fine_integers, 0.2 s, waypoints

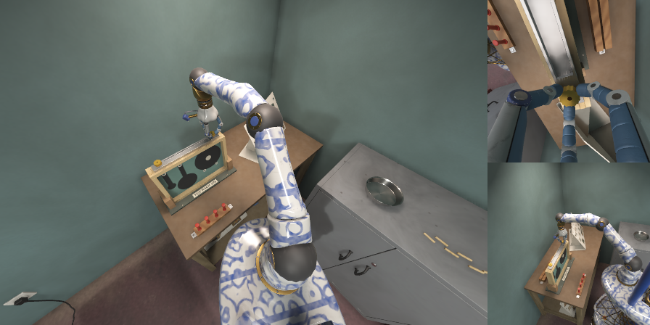R 629 151 316, -1 0 -100, 94 -33 0, 24, tips 0 -18 146, 17 11 146, -18 11 146. Base. Camera 14 134 835, 61 -14 -78, -22 -97 0
62928,15053,31585,25625,18166,-113,2362,0,-1801,14579,1717,1068,14552,-1793,1130,14574,0,0,0

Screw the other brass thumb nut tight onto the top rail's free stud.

63098,15152,31551,30716,6417,-57,893,0,-712,14082,94,426,13756,-108,239,13700,-1,-45,0
